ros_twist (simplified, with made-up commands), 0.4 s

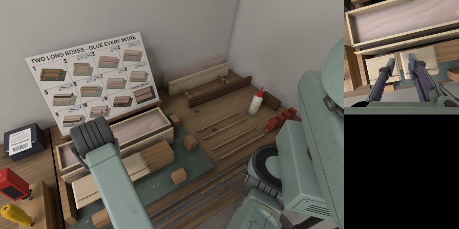R 694 53 157, 25 -25 -94, -83 -55 -8, 34. Base. Camera 414 300 693, 19 -67 -71, -96 -27 -1

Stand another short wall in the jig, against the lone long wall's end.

twist: {linear: {x: -0.003, y: 0.084, z: -0.016}, angular: {x: -0.68, y: 0.19, z: 1.31}}
gripper: {position: 0.034}
cmd_vel: {linear: {x: 0.000, y: 0.000}, angular: {z: 0.000}}
